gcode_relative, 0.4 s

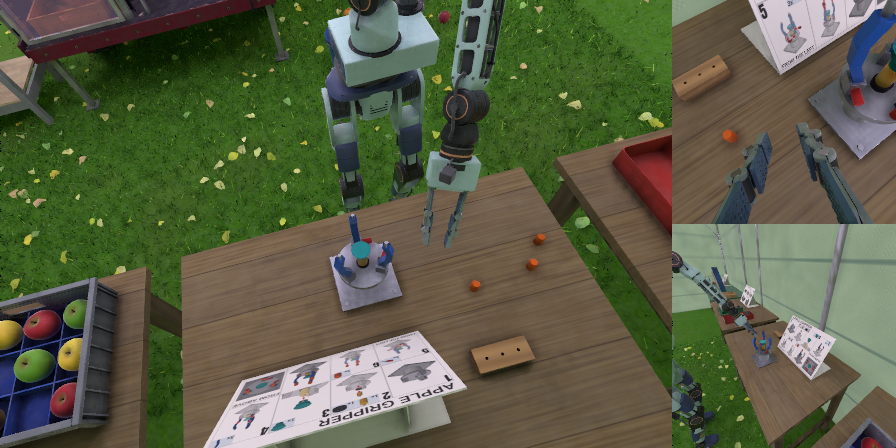R 621 -33 983, 50 -29 -81, -39 -92 9, 35. Base. Camera 958 -258 1725, -51 2 -86, 23 96 -12

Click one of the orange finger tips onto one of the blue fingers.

G91 G1 X28.6 Y86.0 Z-3.7 A3.8 B10.6 C8.1 S40.6
